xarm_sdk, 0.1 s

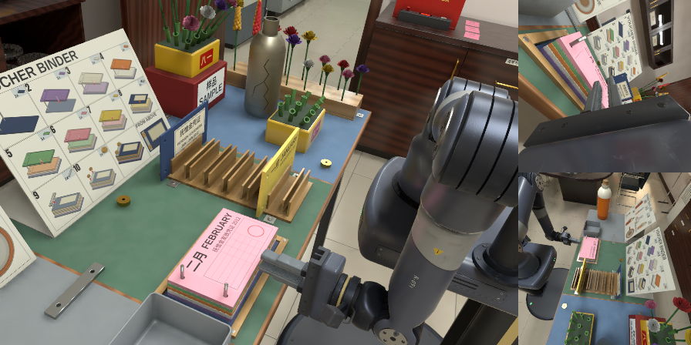R 291 283 75, 100 -8 -4, 3 -12 99, 13. Base. Camera 158 784 621, 26 -77 -58, -91 -40 11
arm.set_servo_cartesian([290.9, 283.0, 75.0, 92.3, -6.6, 85.3])
arm.set_gripper_position(103)
base.move(0.0, 0.0, 0.0)

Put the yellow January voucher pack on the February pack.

arm.set_servo_cartesian([294.9, 260.1, 91.8, 93.5, -17.4, 73.1])
